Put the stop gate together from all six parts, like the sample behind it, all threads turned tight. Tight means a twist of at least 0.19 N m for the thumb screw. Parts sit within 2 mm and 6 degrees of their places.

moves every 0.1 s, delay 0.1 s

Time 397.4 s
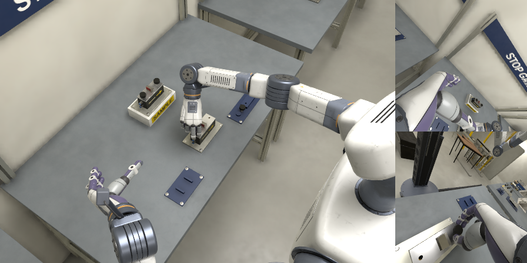C555 R499773447500600500495500400022t515527625i524563626m506564625r490540566l479539560e566709437 L453683354514525596592461496096t515512623i521394624m504394625r487393622l472396602e485725255

R501500500500542500500t502517495i499493497m500494497r500500498l500500498
R501500501500551500500t504530489i498487495m500489495r500500497e560514518
R501499500500553501500t506535485i497483493m499486493l501500497
R500499499500552501500r500500497
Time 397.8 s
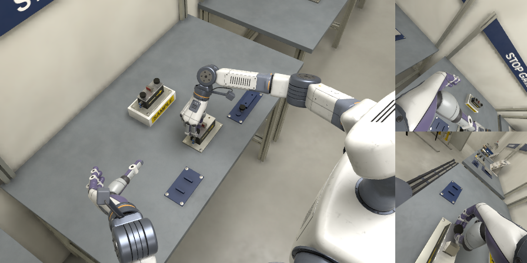C555 R499774447501600500437501422016t512531623i524562625m506562624r490540564l479539558e585715444 L454683355515525596592461496096t515512623i521394624m504394625r487393622l472396602e485725255

R500498498500550501500t508532486i496481493m499486494r500500497l501500497
R499498498500548501500t509531487i496482494m499487495e532511498
R499498498500547501500t509529488i497483494m500488495r500500497l500500498e522528485
R499499498500548501500t509526490i498486495m500491496l500500498e512541473
